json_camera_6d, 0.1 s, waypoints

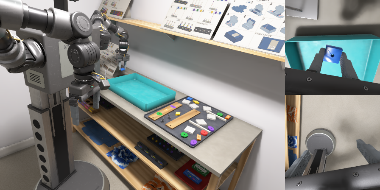R -195 62 703, -9 89 44, -35 39 -85, 110. L -177 -233 1756, -8 90 44, 88 -14 46, 36. Base. Camera 733, 9 -89 -44
{"right": {"position": [-0.195, 0.062, 0.703], "rotation": [0.934, 0.226, -0.276, -0.346, 0.390, -0.853], "gripper": 0.110}, "left": {"position": [-0.177, -0.233, 1.756], "rotation": [-0.476, -0.421, 0.772, 0.876, -0.142, 0.462], "gripper": 0.036}, "base": [0.000, 0.000, 0.000]}

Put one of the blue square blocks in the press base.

{"right": {"position": [-0.195, 0.061, 0.703], "rotation": [0.932, 0.229, -0.281, -0.352, 0.386, -0.853], "gripper": 0.110}, "left": {"position": [-0.229, -0.260, 1.801], "rotation": [-0.462, -0.429, 0.777, 0.883, -0.134, 0.450], "gripper": 0.030}, "base": [0.000, 0.000, 0.000]}
